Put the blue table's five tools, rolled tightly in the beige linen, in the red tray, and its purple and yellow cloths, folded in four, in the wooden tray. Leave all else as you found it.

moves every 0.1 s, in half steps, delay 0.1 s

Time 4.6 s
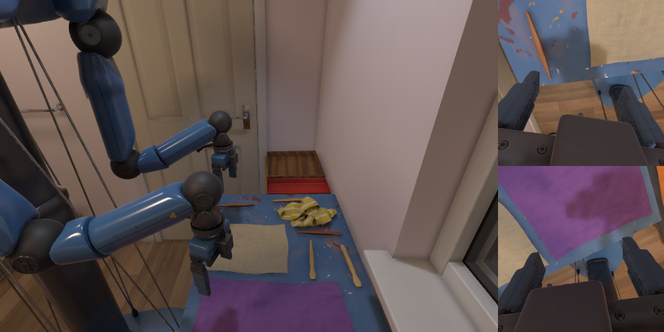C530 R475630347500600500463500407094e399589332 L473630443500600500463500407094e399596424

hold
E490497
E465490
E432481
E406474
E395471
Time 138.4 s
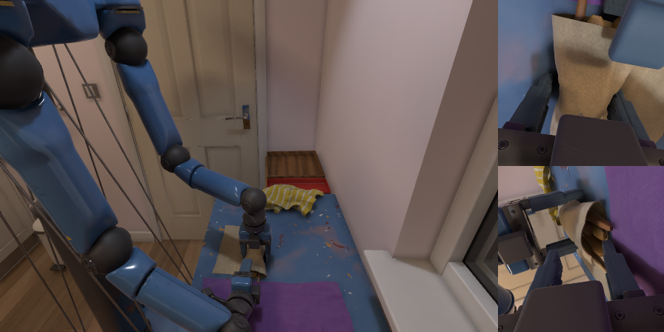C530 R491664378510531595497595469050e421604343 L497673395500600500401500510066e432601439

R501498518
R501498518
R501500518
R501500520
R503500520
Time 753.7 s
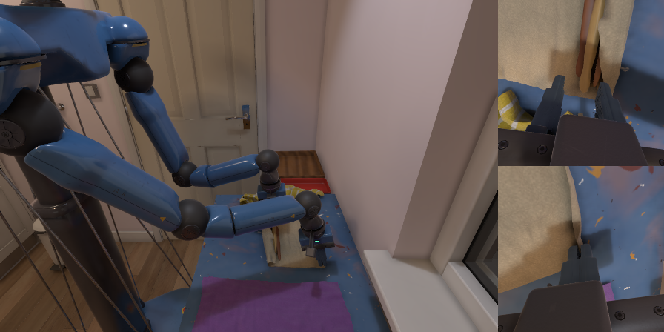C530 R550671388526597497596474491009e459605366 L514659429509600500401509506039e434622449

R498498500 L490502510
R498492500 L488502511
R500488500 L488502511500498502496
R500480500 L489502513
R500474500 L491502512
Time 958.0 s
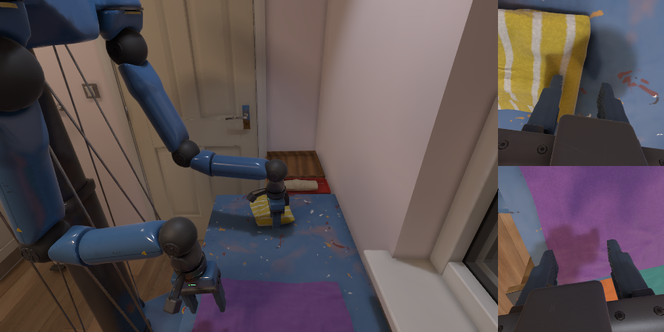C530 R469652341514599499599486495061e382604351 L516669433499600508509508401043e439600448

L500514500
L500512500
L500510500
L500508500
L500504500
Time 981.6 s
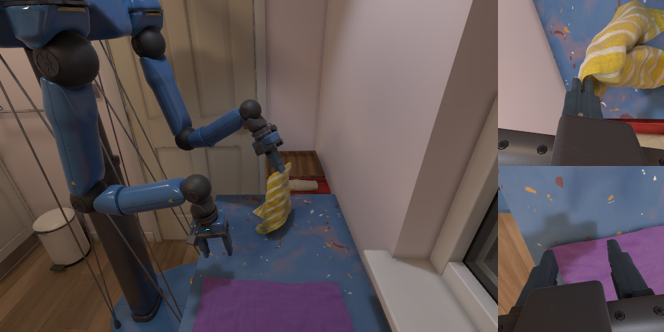C530 R470652382514599499599486495061e383604393 L524620441541585468432552552002e433603488

L534526500504500504500
L534528498504500506500
L534530498506500506500
L534532498506500506500
L534534498504500506500
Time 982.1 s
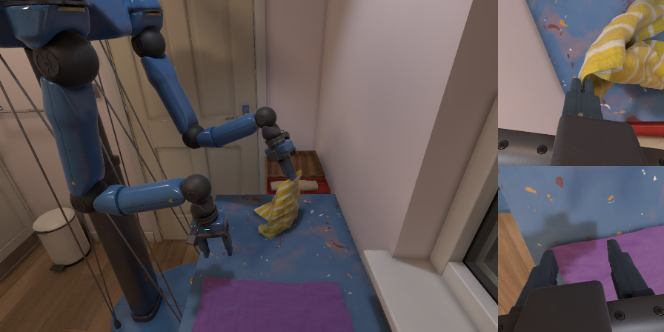C530 R470652382514599499599486495061e383604393 L534629440536589472430546554002e442599485

L536536498504500504500
L536538498504500504500
L534540500504498504500
L532540501504498504500
L530538499504500506500
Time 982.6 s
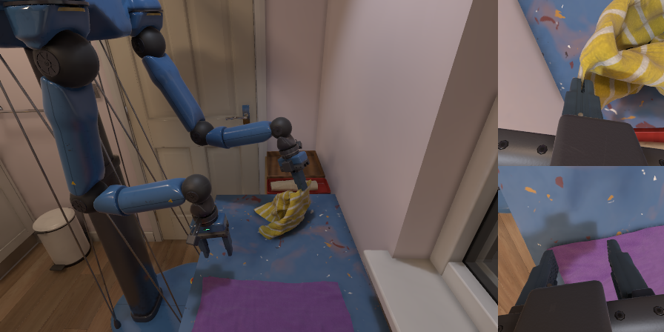C530 R470652382514599499599486495061e383604393 L543639440532591476427541555002e451595482

L528534499504500506500
L526532499
L524530499502500502500
L522528499
L520528501
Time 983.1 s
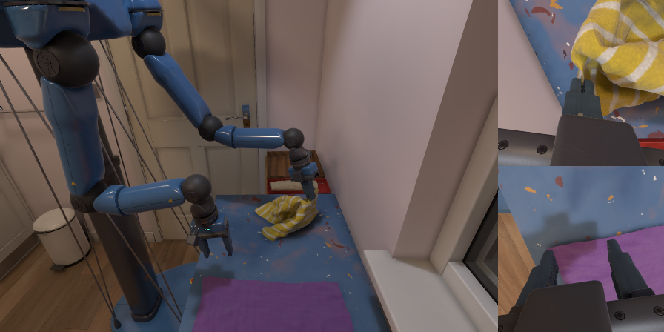C530 R470652382514599499599486495061e383604393 L551649440529593478426536557002e460589480

L518528501500500502500
L518524499502500502500
L516524499
L514522499502500502500
L508512500
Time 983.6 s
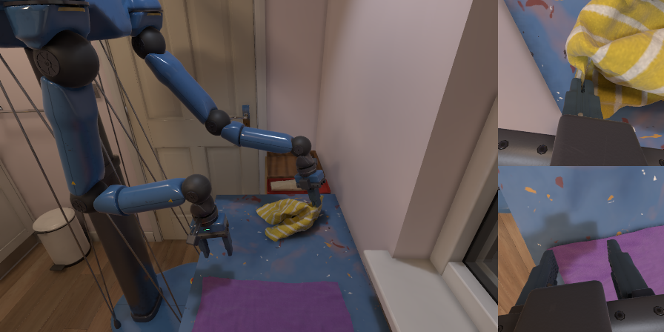C530 R470652382514599499599486495061e383604393 L556657439527594479425534557002e467582478

L502502500500500500500
hold
hold
hold
R504494500500500500497 L500498500500500500513
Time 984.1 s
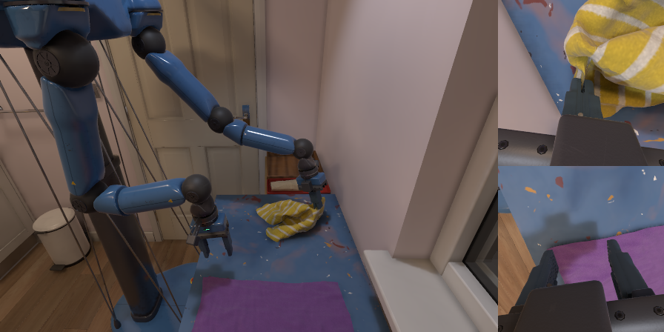C530 R470652383514599499599486495061e383604393 L557657439527594479425534557002e468581477

R508488500500500500496 L500500500500500500528
R512488501
R514492501 L498496502500500500532
R518494501500498500500 L496480506502500502500
R522496503500500500497 L494464510502500504513
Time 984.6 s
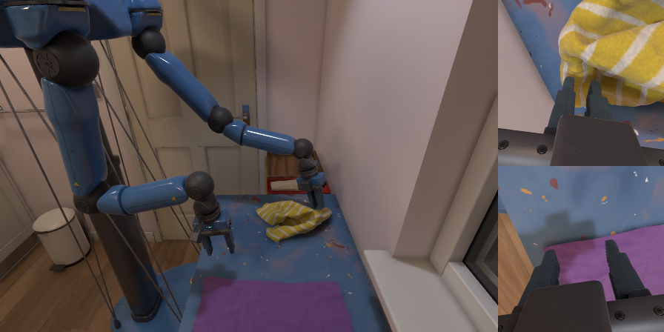C530 R473650383514599499599486495057e387605393 L556657440527594480425534557032e467582478

R526498509500512500500 L491454516502500504500
R533500517500522500500 L485458521502498504500
R541502528500526500500 L479474527502486506500
R548504538500528500500 L471488531502474506500
R552506544500528500500 L462496536502470506500
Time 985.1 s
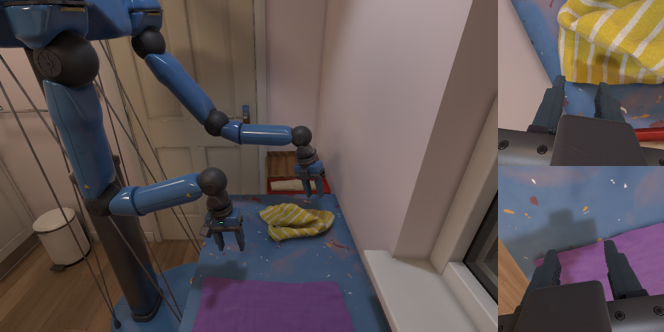C530 R483650387514599497597486479054e398606391 L552647446524596484420529552038e461588481

R552506546500528500497 L452498538502470508500
R550506546502528500500 L444498541502470508500
R546506544502528500496 L438498543504468508500
R540508538500526500500 L434498541504468508500
R534510535500522500500 L434498535502470508500
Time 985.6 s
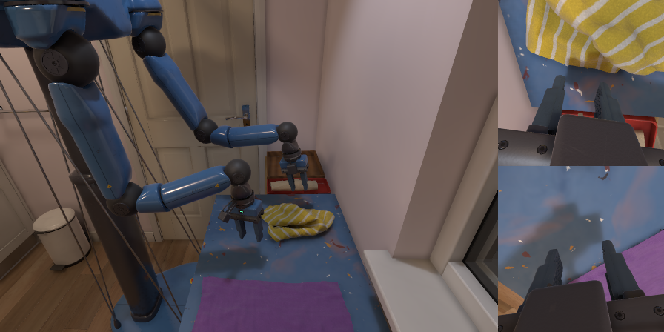C530 R497652400512599493588486454050e413606392 L537646457521597493406523526038e447597486

R532512535502522500500 L435500525502470508500
R532514533502522500500 L441502517502468506500
R529518531502522500500 L444506511502468506500
R527520531502522500497 L446510504500468506500
R525520531500522500500 L448518502498466504500
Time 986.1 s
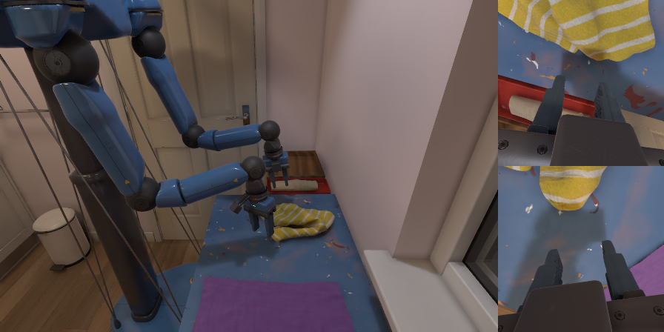C530 R506657409510599492575487436050e423604396 L520647462517599501401517496038e435602489

R521520529500520500500 L448528500500466504500
R513512517502512500500 L448536498500468504500
L450538496498468502500
R500498500500500500500 L450542490498466502500
L451542488500468504500
